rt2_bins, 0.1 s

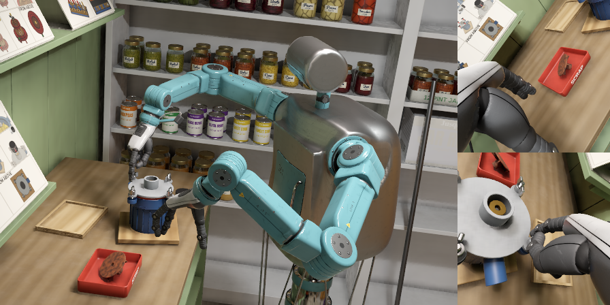R 492 -287 1033, -15 -9 -98, 83 53 -18, 0, tips 32 78 94, 33 108 122, 5 40 64. L 513 271 1092, 0 -1 -100, -71 71 0, 95, tips 15 9 124, 21 -98 126, 4 -103 126. Base. Camera 861 1459 1760, -33 -88 -35, -94 31 9

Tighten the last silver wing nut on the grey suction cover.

0 128 124 128 128 128 128 255 128 128 128 129 129 127 128 128 128 128 128 128 128 128 128 3 128 128 128 128 128 128 128 128 128 128 128 128
